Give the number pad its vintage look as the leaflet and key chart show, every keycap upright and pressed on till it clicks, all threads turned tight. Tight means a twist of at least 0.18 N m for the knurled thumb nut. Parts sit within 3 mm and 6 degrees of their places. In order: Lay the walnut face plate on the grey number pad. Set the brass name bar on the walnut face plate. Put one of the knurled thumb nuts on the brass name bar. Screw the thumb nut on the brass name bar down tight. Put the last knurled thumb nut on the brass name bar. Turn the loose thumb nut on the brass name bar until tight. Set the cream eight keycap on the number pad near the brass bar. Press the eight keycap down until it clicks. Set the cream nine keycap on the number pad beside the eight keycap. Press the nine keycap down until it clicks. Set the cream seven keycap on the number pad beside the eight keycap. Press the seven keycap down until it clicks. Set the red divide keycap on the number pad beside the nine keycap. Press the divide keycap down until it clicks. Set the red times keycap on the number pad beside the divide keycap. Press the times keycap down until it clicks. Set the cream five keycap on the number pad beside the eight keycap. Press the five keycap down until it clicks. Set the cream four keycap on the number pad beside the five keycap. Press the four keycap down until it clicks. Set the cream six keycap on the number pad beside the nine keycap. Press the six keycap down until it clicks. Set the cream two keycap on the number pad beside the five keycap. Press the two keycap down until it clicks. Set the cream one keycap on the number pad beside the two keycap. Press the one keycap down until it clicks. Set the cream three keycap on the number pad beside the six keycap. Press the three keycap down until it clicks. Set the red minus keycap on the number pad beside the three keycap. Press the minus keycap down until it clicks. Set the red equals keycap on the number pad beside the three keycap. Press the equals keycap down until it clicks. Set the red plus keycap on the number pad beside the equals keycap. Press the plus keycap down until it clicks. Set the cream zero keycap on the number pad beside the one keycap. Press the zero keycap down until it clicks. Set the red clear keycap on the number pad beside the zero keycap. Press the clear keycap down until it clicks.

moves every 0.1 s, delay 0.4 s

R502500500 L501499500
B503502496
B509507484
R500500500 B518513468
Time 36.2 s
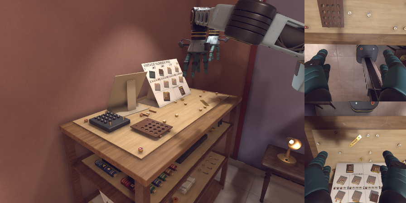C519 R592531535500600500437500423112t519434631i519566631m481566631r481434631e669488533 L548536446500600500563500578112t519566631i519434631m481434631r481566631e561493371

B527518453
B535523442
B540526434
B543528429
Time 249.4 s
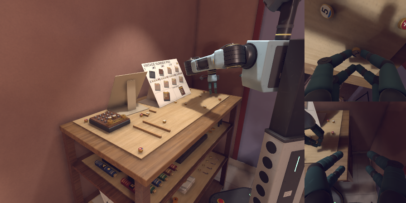C519 R676570589440561553566500575048t519468631i519532631m481532631r481468631e773521520 L617596576514599491534504594014t518517630i519487631m481496629r481508629e559541519

L431496447503459507500
L431495447503459507500
L431494447503459507500
L431493447504459506500
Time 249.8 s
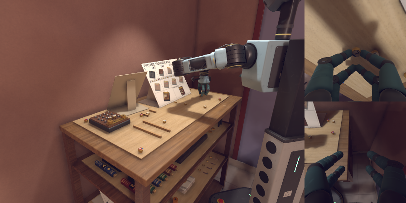C519 R676570589440561553566500575048t519468631i519532631m481532631r481468631e773521520 L591595558505600498483503599013t518516630i519487631m481496629r481507629e539539500

L431493447505458505500
L431492447506458504500
L431491447506458504500
L432491447506459504500
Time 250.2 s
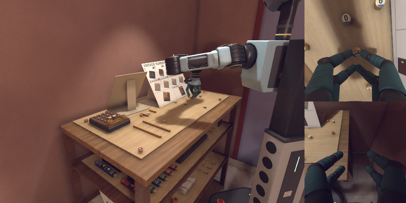C519 R676570589440561553566500575048t519468631i519532631m481532631r481468631e773521520 L571594544498600503446497584013t518516630i519487630m481496629r481507629e528532476

L433490447506459503500e523468440
L433490447507459503500
L433490447508458502500
L433490448508458502500
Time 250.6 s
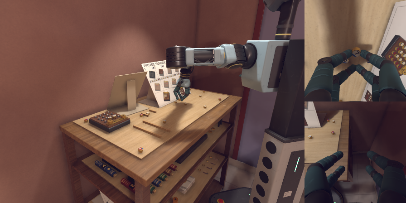C519 R676570589440561553566500575048t519468631i519532631m481532631r481468631e773521520 L545591525491599507411488544013t518516630i519487630m481496629r481507629e528520450

L432490448508458501500
L432490449508458501500e520493475
L431490449508457501500
L431491450509456501500
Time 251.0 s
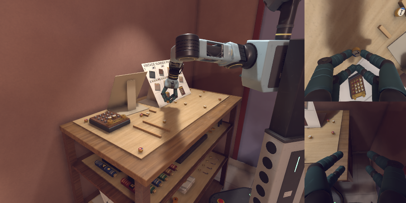C519 R676570589441561553566500575048t519468631i519532631m481532631r481468631e773521520 L523588508484598509401484498013t518516630i519487630m481496629r481507629e536509431

L431492450509455501500
L430494452509454501500e496508502
L428496454508452500500
L429500459507451500500
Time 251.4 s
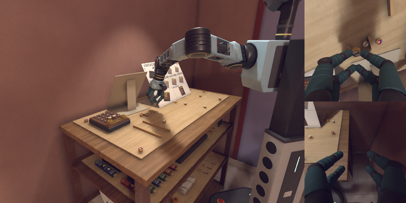C519 R676570589441561553566500575048t519468631i519532631m481532631r481468631e773521520 L503586494480598509411486457013t518516630i519487630m481496629r481507629e543506422

L431504464506451499500
L440508473504456500500
L454510482502465500500
L471509491501476501500
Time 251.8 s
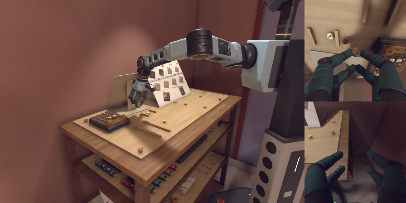C519 R676570588441561553566500575048t519468631i519532631m481532631r481468631e773521520 L477583476476597507450494414013t518516630i519487630m481496629r481507629e543508421

L486506496500487501500
L495502499
hold
hold
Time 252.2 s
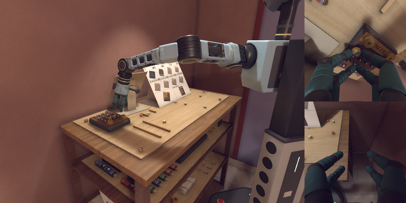C519 R676570589441561553566500575048t519468631i519532631m481532631r481468631e773521520 L456585466476597500498500400013t518516630i519487630m481496629r481507629e535513431

hold
hold
hold
L502499500
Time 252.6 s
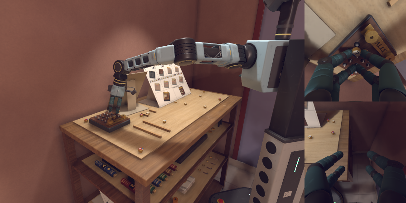C519 R676570589441561553566500575048t519468631i519532631m481532631r481468631e773521520 L452587464475597498509500400013t518516630i519487630m481496629r481507629e533514435

L503499500
hold
hold
hold
L501500498
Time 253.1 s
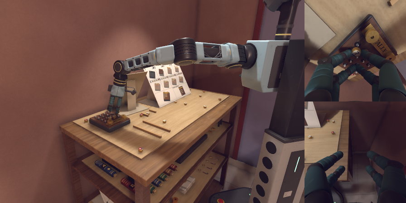C519 R676570589441561553566500575048t519468631i519532631m481532631r481468631e773521520 L452587465475597498509500400013t518516630i519487630m481496629r481507629e533514435

L502502496
L502503496
L502504497
L501505499
L501505499
L501506500
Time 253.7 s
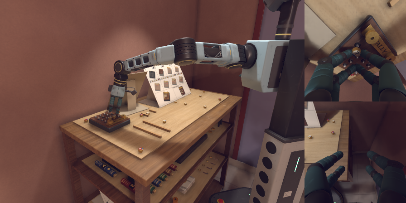C519 R676570589441561553566500575048t519468631i519532631m481532631r481468631e773521520 L452587465475597498509500400013t518516630i519487630m481496629r481507629e533514435

L501506499
L501505499
hold
hold
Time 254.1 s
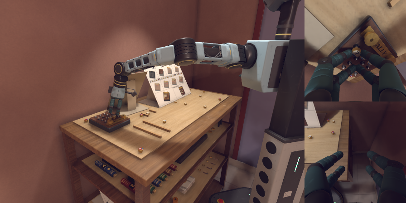C519 R676570589441561553566500575048t519468631i519532631m481532631r481468631e773521520 L452589464475597498509500400013t518516630i519487630m481496629r481507629e533514435

hold
hold
L502498500t500494498i500509496m500507496r500493496
Lt500499500i500499500m500499500r500499500
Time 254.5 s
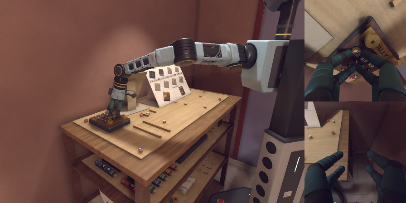C519 R676570589441561553566500575048t519468631i519532631m481532631r481468631e773521520 L452591464475597498509500400013t518517630i519488630m481496629r481507629e533515436

Lt500502500i500498500m500498500r500502500
L501497499t500504500i500496500m500496500r500504500
L501495499t500507500i500493500m500488501r500511501
L501492499t500508500i500493500m500486501r500511501
L501489500t500504500m500487501r500510501
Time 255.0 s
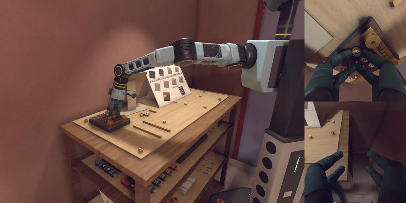C519 R676570589441561553566500575048t519468631i519532631m481532631r481468631e773521520 L452591464475597498509500400015t518517631i519486631m481495630r481508630e533515436

L501487502t500501500
L500488508t500497500
L500491512r500502500
L500496514
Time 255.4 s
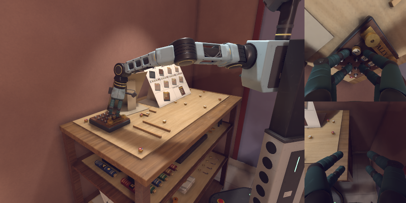C519 R676570589441561553566500575048t519468631i519532631m481532631r481468631e773521520 L452590464475597498509500400029t518525631i519480631m481484631r481517631e533515435

L500499512m500499500
L500501507
L500503503
L500510500
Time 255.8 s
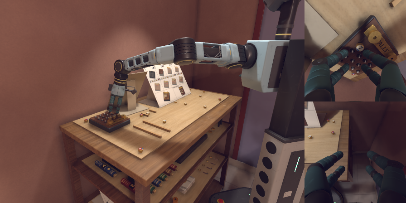C519 R676570589441561553566500575048t519468631i519532631m481532631r481468631e773521520 L452586467475597498509500400029t518523631i519478631m481479631r481521631e533514436

L500517499
L500515499
L499512500
L499497501t501501502e501502496
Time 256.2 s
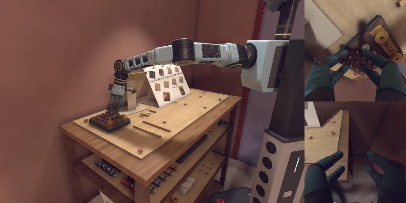C519 R676570589441561553566500575048t519468631i519532631m481532631r481468631e773521520 L452587469475597497509500400028t518522631i519478631m481478631r481522631e532515438

L500484502e504499491
L500481501t502502502
hold
L503490498t500500499
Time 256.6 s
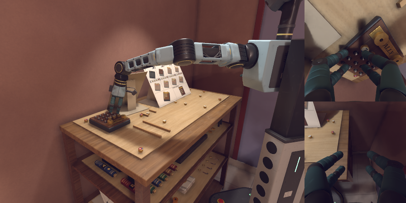C519 R677570588440560553566500575048t519468631i519532631m481532631r481468631e772521520 L452589469475597497509499400026t517520629i519478631m481478631r481522631e531516439

Lt500499499
L501498499
hold
L507498501501501499500t500507500i500494500m500494500r500506500
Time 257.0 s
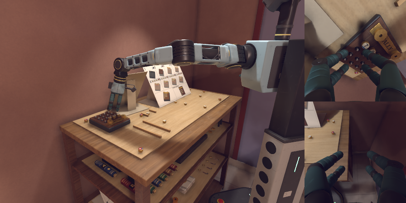C519 R675570589441561553566499575048t519468631i519532631m481532631r481468631e772521520 L452585470475597497509500400029t519523632i519478631m481478631r481522631e532515437

L520493503501502498500
L538491509502505497500r500506500
L556492516503508496500i500497500m500497500
L569495524504511495500e522485468
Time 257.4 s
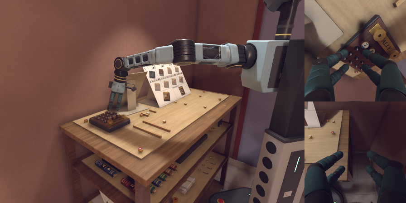C519 R676570589441561553566500575048t519468631i519532631m481532631r481468631e773521520 L452584470475597498509500400028t519522631i519478631m481478631r481522631e533515437

L577498531504513495500e521487472
L579500538504515495500e517493478
L578501543503517495500
L576501547503518495500
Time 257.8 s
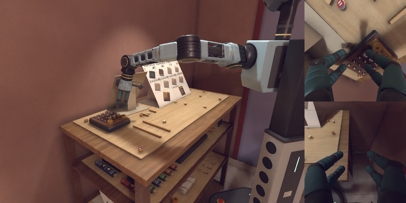C519 R676570589441561553566500575048t519468631i519532631m481532631r481468631e773521520 L464582473478597501503502400040t519529631i519472631m481472631r481528631e536512430

L573501551503519495500
L570502554503520496500e492505509
L568502557503521497500e486509516
L566502560503521498500e481512523
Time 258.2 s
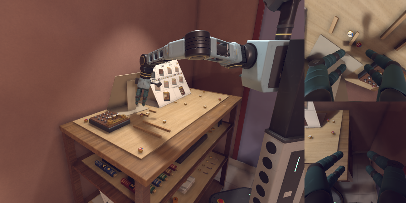C519 R676570589441561553566500575048t519468631i519532631m481532631r481468631e772521520 L486582484482598507489505401041t519529631i519472631m481472631r481529631e542508422

L564501562503521498500e477514532
L563501564503521499500e474519541
L562502564503522499500
L561502565503522500500
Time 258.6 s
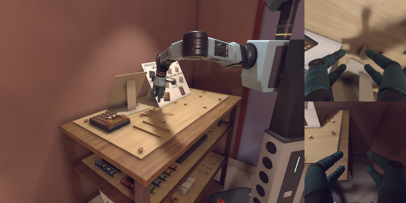C519 R676570589441561553566500575048t519468631i519532631m481532631r481468631e772521520 L511583503488598513466509406041t519529631i519472631m481472631r481529631e541508424

L560502565503522501500
L560502566503522501500
L559502566503521502500
L559502566503521502500
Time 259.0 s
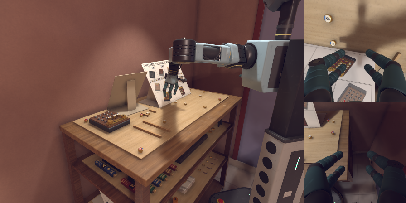C519 R676570589441561553566500575048t519468631i519532631m481532631r481468631e773521520 L529583521492598517447511416041t519529631i519472631m481472631r481529631e533514437

L559502566503521503500e508528579
L559502566502521503500e517524581
L559503565502521503500e525518580
L559504565502520504500
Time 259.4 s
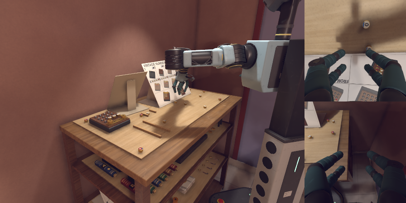C519 R676570589441561553566500575048t519468631i519532631m481532631r481468631e773521520 L551584546496598521426511434041t519529631i519472631m481472631r481529631e527524459

L560504565502520504500
L560504565502520505500
L560505564501519505500
L558506561501519505500
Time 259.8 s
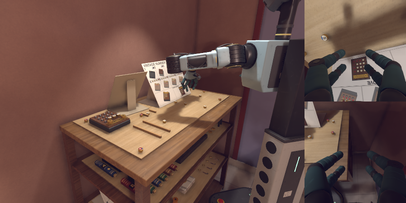C519 R676570589441561553566500575048t519468631i519532631m481532631r481468631e773521520 L570585568498597523412510453041t519529631i519472631m481472631r481529631e531532485

L556506558501518505500
L548507550501515504500
L537508538501511503500
L524507525501507502500
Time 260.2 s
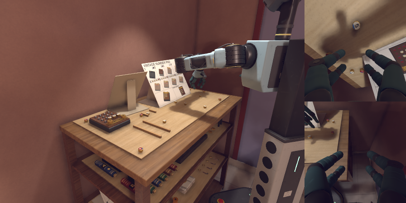C519 R676570589441561553566500575048t519468631i519532631m481532631r481468631e773521520 L589587589499597524404505473041t519529631i519472631m481472631r481529631e546536509

hold
hold
hold
hold
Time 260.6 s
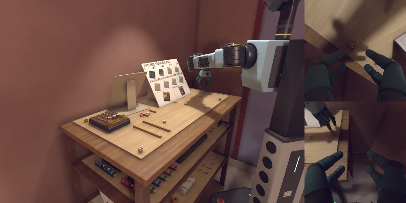C519 R676570589441561553566500575048t519468631i519532631m481532631r481468631e773521520 L605590605499597524401501489041t519529631i519472631m481472631r481529631e566536524

hold
hold
hold
hold
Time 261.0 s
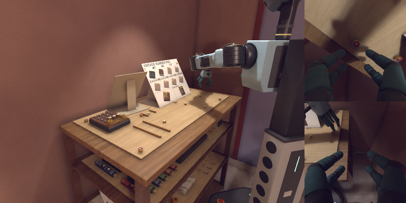C519 R676570589441561553566500575048t519468631i519532631m481532631r481468631e773521520 L607591607498597524400500492041t519529631i519472631m481472631r481529631e571535527

L498500498
hold
L498499498
hold
L499499499
hold
L499501499t500496500i500504500m500504500r500496500
